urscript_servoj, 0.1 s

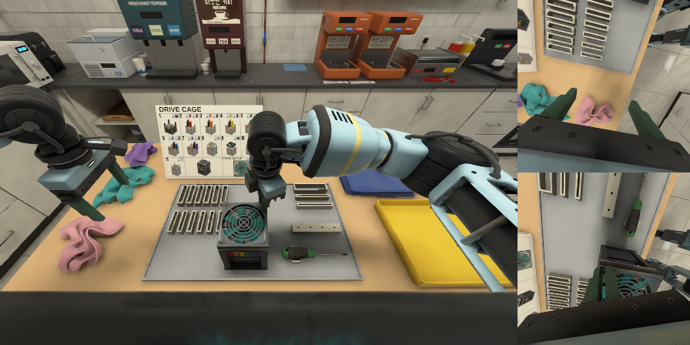R joints 95 17 -84 104 -95 95 153, 392 -13 189, 0 1 -100, -91 -41 0, 7. L joints 136 70 -121 122 -80 86 -42, 366 347 245, 0 1 -100, -100 1 0, 93. Torso joints 501. Base. Head 0 46. Camera 115 0 587, 69 0 -72, 0 -100 0
servoj([1.6537, 0.2890, -1.4606, 1.8117, -1.6631, 1.6661, 2.6642]) # right
rq_move(238) # right
servoj([2.3823, 1.2174, -2.1187, 2.1275, -1.3876, 1.5022, -0.7329]) # left
rq_move(39) # left
set_torso([0.501])
set_base([0.000, 0.000, 0.0000])
set_head([0.0017, 0.8031])

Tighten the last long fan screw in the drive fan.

servoj([1.6464, 0.2876, -1.4524, 1.8089, -1.6700, 1.6737, 2.8962]) # right
rq_move(255) # right
servoj([2.3816, 1.2165, -2.1188, 2.1266, -1.3875, 1.5018, -0.7329]) # left
set_base([0.000, 0.000, -0.0001])
set_head([0.0035, 0.8026])
